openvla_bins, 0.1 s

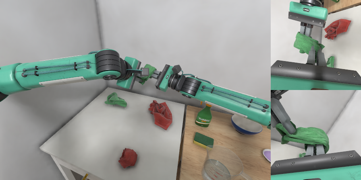R 58 -90 615, -82 -38 42, 48 -86 16, 4. L 23 -52 560, 49 11 86, -33 94 6, 5. Base. Head 12 32. Camera 1403, 0 -85 -53

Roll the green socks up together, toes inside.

128 128 128 116 122 135 11 128 127 129 129 128 128 11 128 128 128 128 128
